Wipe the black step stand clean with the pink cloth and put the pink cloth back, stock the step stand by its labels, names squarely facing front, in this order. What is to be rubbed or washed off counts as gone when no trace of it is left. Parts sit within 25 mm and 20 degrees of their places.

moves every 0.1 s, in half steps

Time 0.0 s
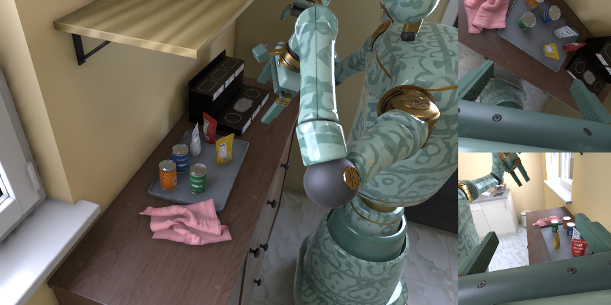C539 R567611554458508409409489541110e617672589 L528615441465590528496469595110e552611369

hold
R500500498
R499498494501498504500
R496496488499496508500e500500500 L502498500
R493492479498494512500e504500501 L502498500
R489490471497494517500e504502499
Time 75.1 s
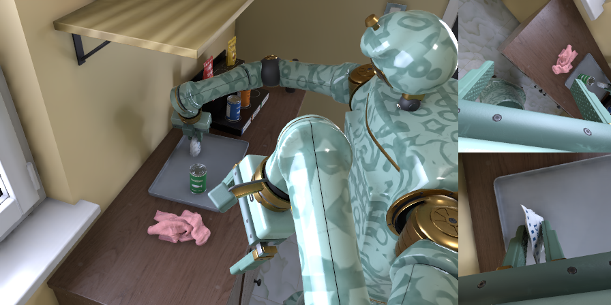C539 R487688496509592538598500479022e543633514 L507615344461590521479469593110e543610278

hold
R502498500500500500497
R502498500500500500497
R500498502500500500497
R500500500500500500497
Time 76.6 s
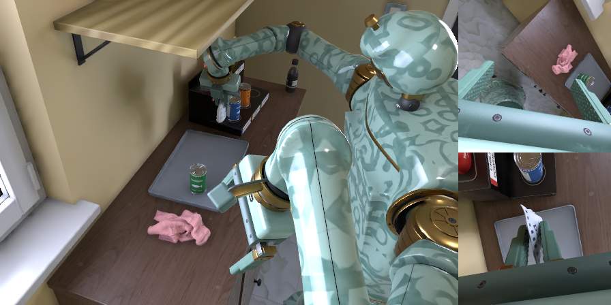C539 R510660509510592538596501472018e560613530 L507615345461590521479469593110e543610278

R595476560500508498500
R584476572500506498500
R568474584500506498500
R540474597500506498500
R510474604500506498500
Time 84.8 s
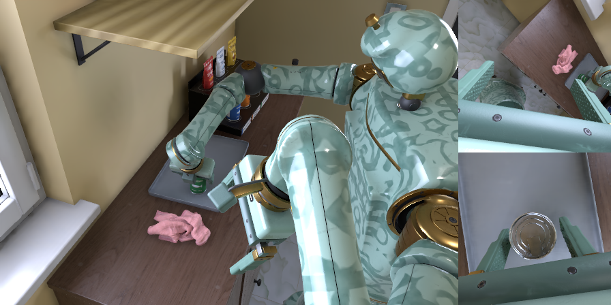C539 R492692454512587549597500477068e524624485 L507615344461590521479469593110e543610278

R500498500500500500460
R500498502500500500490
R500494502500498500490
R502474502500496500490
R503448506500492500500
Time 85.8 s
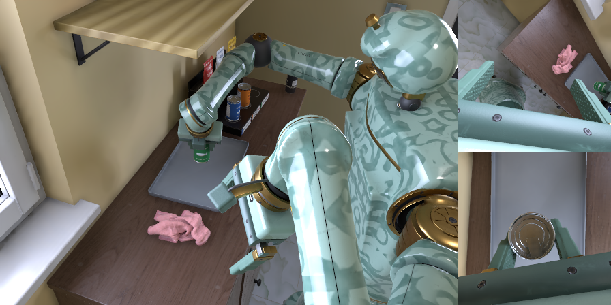C539 R494670468501587549600501496046e531610501 L507615344461590521479469593110e543610278

R518462600502476498500
R519472604502476500500
R519476606502478500500
R523482606502478500500
R525484603502476500500
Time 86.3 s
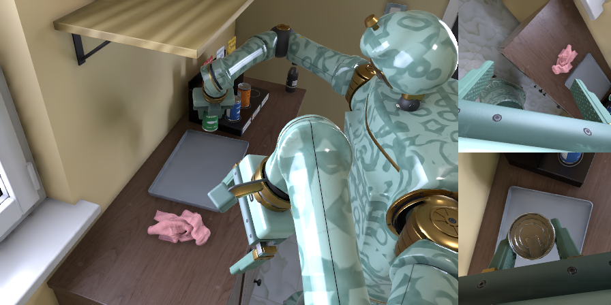C539 R499663496491587549598500518046e551613524 L507615345461590521479469593110e543610278

R527484603502478500500
R529484603500478500500
R532482600500476500500
R534482600502476502500
R538482597502478502500
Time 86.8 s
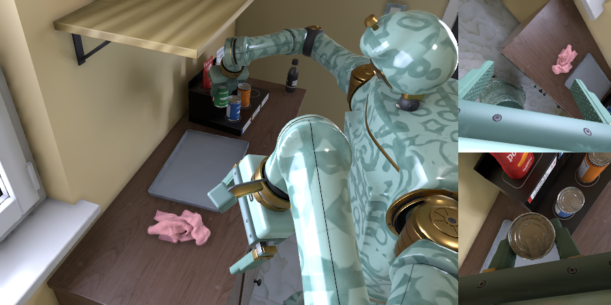C539 R507659523480587546592500539046e578617537 L507615345461590521479469593110e543610278

R540482597502478500500
R544482596500476500500
R545482594500476500500
R547482592502476500500
R549484591502476500500
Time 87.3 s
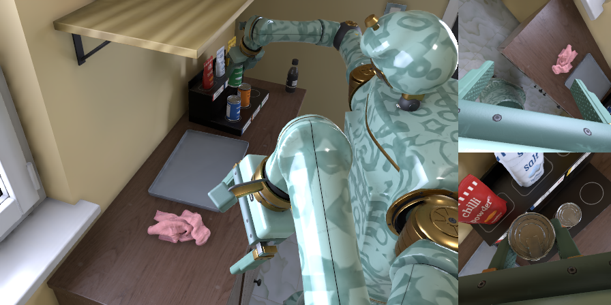C539 R517655547472587541583500556046e605613540 L507615345461590521479469593110e543610278

R551488591500476500500
R553496589500476500500
R552512587502476502500
R550530583502476502500e545508489
R542552572502476500500e531512491
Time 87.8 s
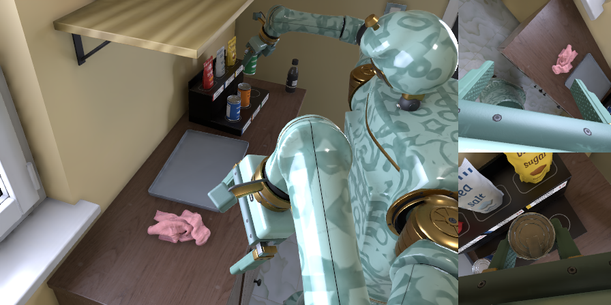C539 R530656571463587534569501573046e622611536 L507615345461590521479469593110e543610278

R533574557502478500500
R522590535502478500500
R511588517502480500500
R505572505500486498500
R500548498500492498500
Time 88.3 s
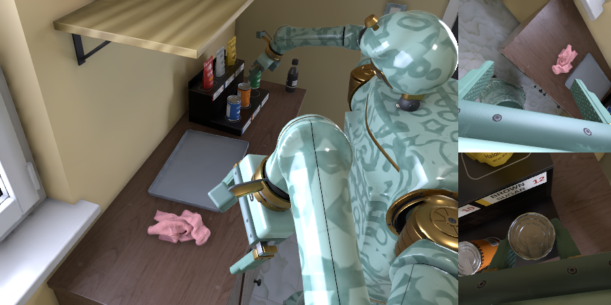C539 R537677583457586527553500585046e623613536 L507615345461590521479469593110e543610278

R499524496500496500500
R499506496500498500500
hold
hold
hold
hold
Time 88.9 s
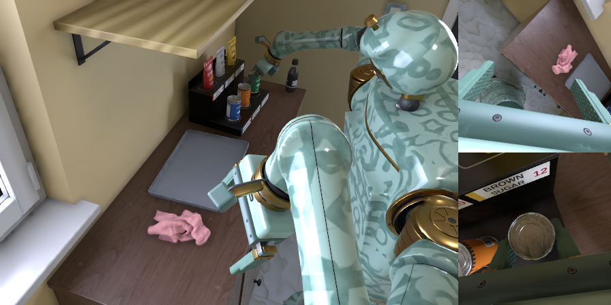C539 R536681582457587525551500586046e622614536 L507615345461590521479469593110e543610278

R500498498
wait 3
R502500498
R501504496
R501508494
R499508496
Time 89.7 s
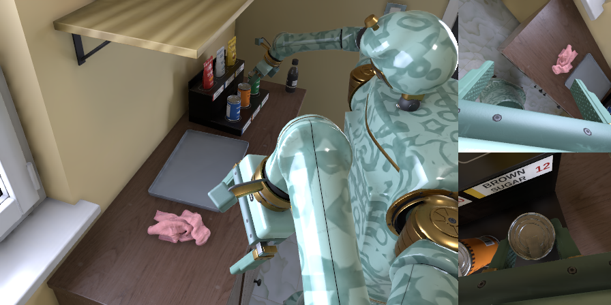C539 R536683581457587525551500586046e622614536 L507615345461590521479469593110e543610278

R500508498
R502510500
R502510500
R502498500
hold
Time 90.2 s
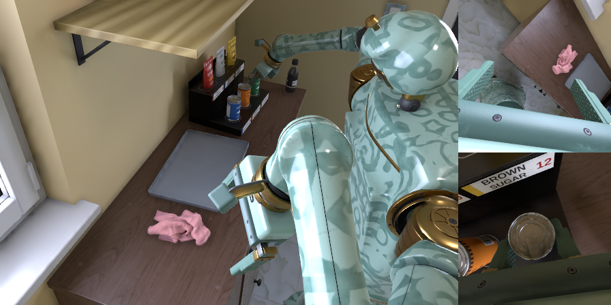C539 R536684581457587525551500586046e622614537 L507615344461590521479469593110e543610278

hold
hold
hold
hold
R500498500500500500525
hold
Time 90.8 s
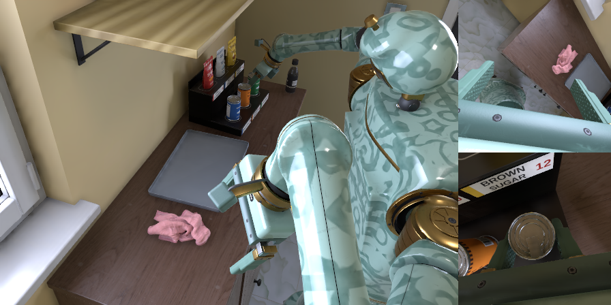C539 R536684581457587525551500586063e621614537 L507615345461590521479469593110e543610278

hold
R502500500
R504494497502498502500
R509480494509496507500
R513468494516494510500
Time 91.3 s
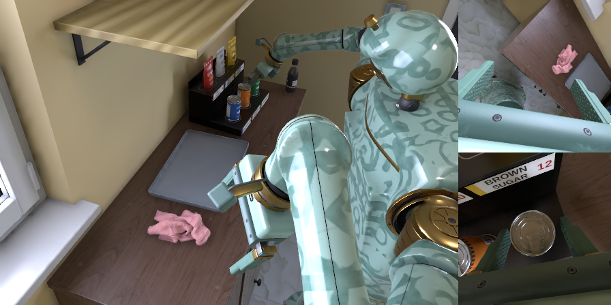C539 R537683581456586526550499587071e624613536 L507615345461590521479469593110e543610278

R515464496523492515500
R514462496529492518500
R513462494531492517500e553508475
R515460490531490517500e556518471
R518458487533490517500
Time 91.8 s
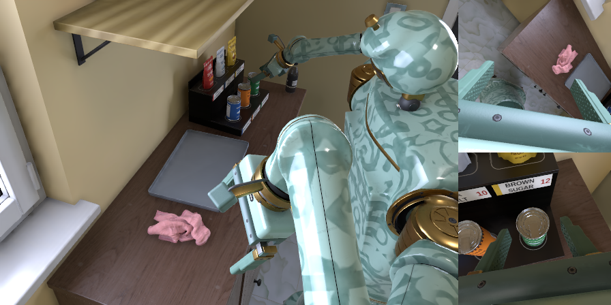C539 R541672579440568543544483588071e638614529 L507615345461590521479469593110e543610278

R523452480531488517500
R527446467529484516500
R537450452520480511500e557472452
R546466434501478504500e541400455
R550482435485478496500e507344465
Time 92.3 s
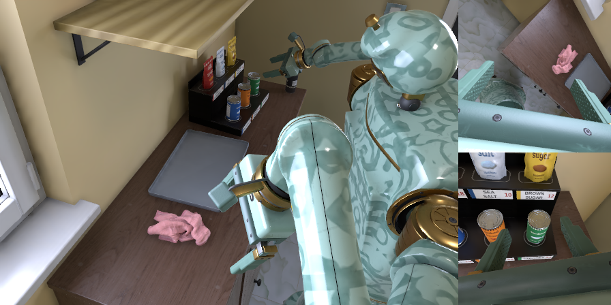C539 R550659568427552544533471590071e653608517 L507615345461590521479469593110e543610278

R546492458477482494500
R541500479474486492500e423338490
R541502491470486493500e400364496
R544500495467488495500e399402500
R544498499475490498500e434448502
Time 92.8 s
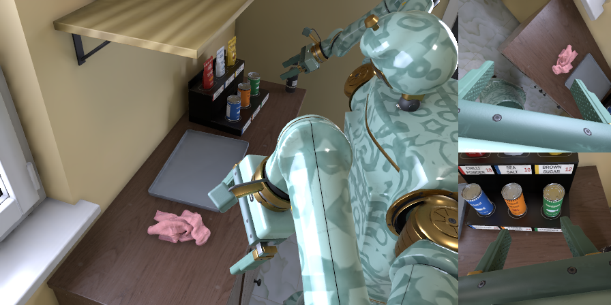C539 R562659561426565519519494598071e635570514 L507615344461590521479469593110e543611278

R541496504486490502500
R527498504
R510500500498498502500
hold
hold
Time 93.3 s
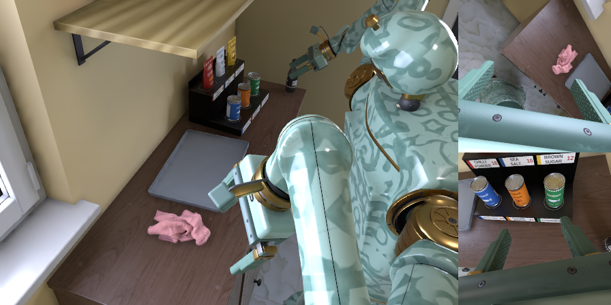C539 R568658562425565511515500599071e632568514 L507615344461590521479469593110e543610278

hold
hold
hold
R500500502
hold
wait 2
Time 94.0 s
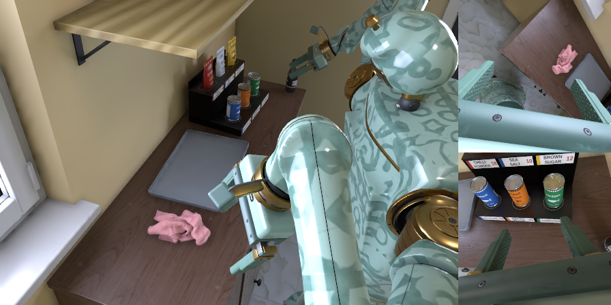C539 R568658562424565511515500599071e632568514 L507615345461590521479469593110e543610278

R500498500
hold
hold
hold
hold
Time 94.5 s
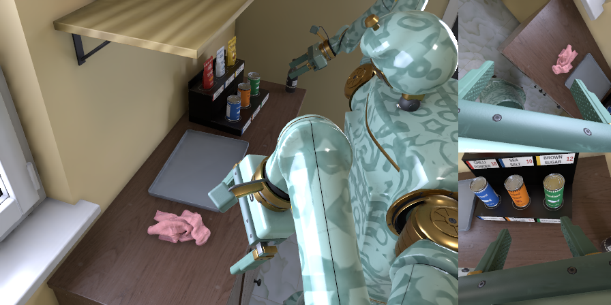C539 R568658562424565511515500599071e632568514 L507615345461590521479469593110e543610278

R500500500
hold
hold
hold
hold
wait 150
done
